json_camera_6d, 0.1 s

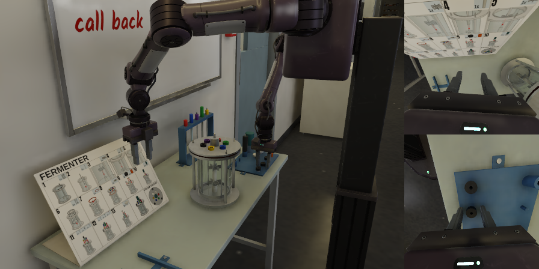R 290 139 1550, 2 94 35, -88 -15 45, 40. L -200 80 1098, 1 94 34, 66 -27 70, 44. Base. Camera 691, -2 -94 -34
{"right": {"position": [0.290, 0.139, 1.550], "rotation": [-0.475, 0.311, -0.823, -0.880, -0.150, 0.451], "gripper": 0.040}, "left": {"position": [-0.200, 0.080, 1.098], "rotation": [-0.750, -0.218, 0.624, 0.661, -0.267, 0.701], "gripper": 0.044}, "base": [0.000, 0.000, 0.000]}

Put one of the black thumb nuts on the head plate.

{"right": {"position": [0.290, 0.139, 1.550], "rotation": [-0.475, 0.311, -0.823, -0.880, -0.149, 0.451], "gripper": 0.000}, "left": {"position": [-0.200, 0.080, 1.099], "rotation": [-0.750, -0.218, 0.625, 0.661, -0.267, 0.701], "gripper": 0.044}, "base": [0.000, 0.000, 0.000]}
